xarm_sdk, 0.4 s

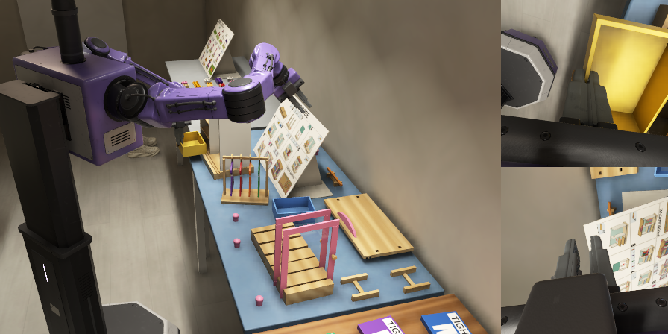R 545 -456 381, 49 -42 -77, -59 49 -64, 16. L 564 133 77, 0 0 -100, 84 -55 -1, 3. Base. Camera -714 -1178 962, 70 52 -49, 60 -80 1
right.set_servo_cartesian([545.2, -455.7, 380.8, -139.9, -0.1, -130.1])
right.set_gripper_position(145)
left.set_servo_cartesian([564.2, 133.3, 76.8, -179.6, -0.1, 56.7])
left.set_gripper_position(29)
base.move(0.0, 0.0, 0.0)

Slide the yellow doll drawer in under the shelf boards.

right.set_servo_cartesian([544.7, -455.2, 381.1, -139.9, -0.1, -130.1])
left.set_servo_cartesian([567.0, 132.6, 76.8, -180.0, -0.1, 56.7])
left.set_gripper_position(1)
